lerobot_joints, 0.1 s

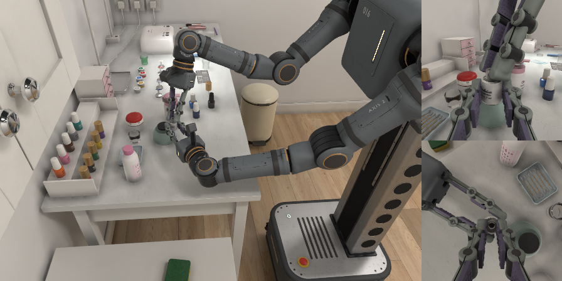R joints 41 -10 74 10 -99 -46, 645 -66 155, 23 33 -92, 82 -57 0, 12. L joints 29 -7 48 91 -61 76, 648 -55 117, 42 -91 1, -91 -42 1, 24. Torso joints 687. Camera 594 742 746, -6 -75 -66, -100 8 1
{"right_j1.pos": 40.9, "right_j2.pos": -10.4, "right_j3.pos": 73.7, "right_j4.pos": 10.0, "right_j5.pos": -98.8, "right_j6.pos": -46.4, "right_grip.pos": 11, "left_j1.pos": 29.5, "left_j2.pos": -6.9, "left_j3.pos": 47.8, "left_j4.pos": 91.3, "left_j5.pos": -61.1, "left_j6.pos": 75.7, "left_grip.pos": 23, "t1.pos": 686.7}

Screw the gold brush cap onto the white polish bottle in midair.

{"right_j1.pos": 40.5, "right_j2.pos": -10.3, "right_j3.pos": 74.1, "right_j4.pos": 10.4, "right_j5.pos": -98.6, "right_j6.pos": -46.4, "right_grip.pos": 32, "left_j1.pos": 29.6, "left_j2.pos": -6.9, "left_j3.pos": 47.7, "left_j4.pos": 91.3, "left_j5.pos": -61.2, "left_j6.pos": 75.8, "left_grip.pos": 0, "t1.pos": 686.7}
